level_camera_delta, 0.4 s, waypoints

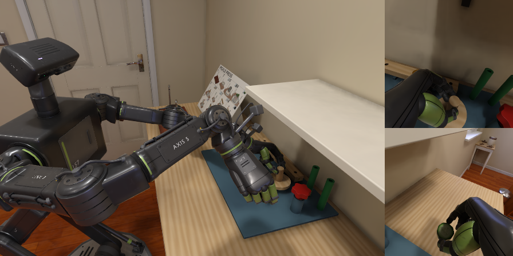R 176 425 410, 39 90 18, 38 2 -93, 21, tips 15 21 125, 15 70 125, 6 44 71, -10 40 64, -21 39 57. L 309 549 652, 50 69 -52, -72 -1 -70, 18, tips 14 -28 124, 24 -62 126, 6 -60 125, -10 -41 65, -21 -39 58. Base. Camera 637, 0 50 87, 100 1 0

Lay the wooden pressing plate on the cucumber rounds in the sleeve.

R500500500500500500497t500503500i500498500m500500500r500500500l501500501 L440443494500502500484t502493499i499507498m500503499r500500496l501500497 B500500500
